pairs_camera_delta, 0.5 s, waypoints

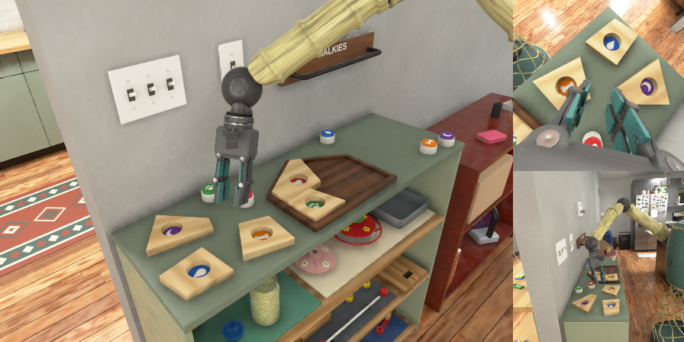R -54 52 856, -10 98 17, -91 -16 37, 36. Base. Camera 582, -5 -85 -52

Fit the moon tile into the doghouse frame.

position x=-91 y=+23 z=-20 rotation rx=+1.9 ry=+29.2 rz=+18.6 | base forward=+0 left=+0 turn_left=+0.0
